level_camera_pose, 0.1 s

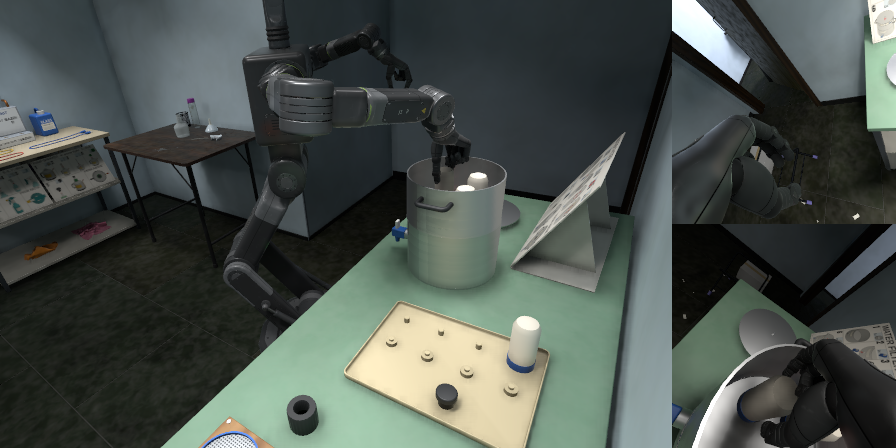R 245 399 960, -1 100 -1, 65 1 76, 37, tips 15 11 125, 15 82 125, 6 43 74, -10 40 66, -22 39 60. L 216 302 1595, 0 100 0, -100 0 -2, 26, tips 15 -26 124, 24 -67 125, 6 -67 125, -10 -41 66, -21 -39 60. Base. Camera 641, -4 48 88, 100 8 0
R561600490499600499565501576037t500500500i500500500m500500500r500500500l500500500 L554575649500600500400500498026t500500500i500500500m500500500r500500500l500500500 B500500500

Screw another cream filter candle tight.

R562600490500600499530501595037t500499500 Li500499500
